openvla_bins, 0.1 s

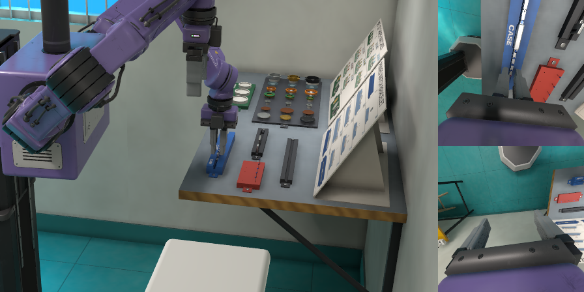R -44 -130 1469, -4 91 40, 8 -40 91, 94. L -2 8 2004, -4 91 40, 99 10 -13, 14. Base. Camera 868, 3 -91 -40

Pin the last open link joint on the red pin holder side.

128 128 128 128 128 128 255 128 126 127 128 128 128 38 128 128 128
